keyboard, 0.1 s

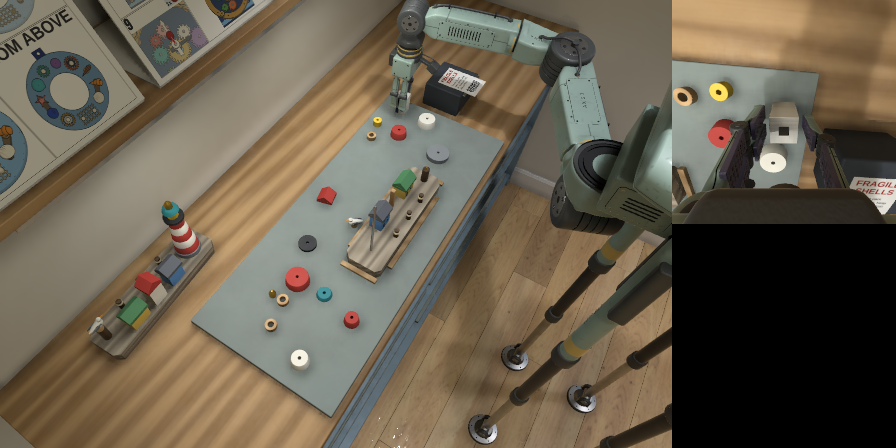R 182 914 1072, 0 100 0, 48 0 88, 47. Base. Camera 977, 0 82 57, 100 1 0

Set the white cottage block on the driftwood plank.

-
